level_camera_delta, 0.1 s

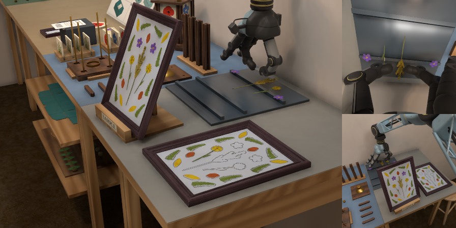R 221 499 1282, -2 100 1, -47 -2 88, 27, tips 0 -27 158, 30 123 159, 0 24 160, -30 123 159. Camera 560, -2 44 90, 100 4 0

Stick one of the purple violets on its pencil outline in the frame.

R487502550499520499501t500499501i500502498m500501500r500502498
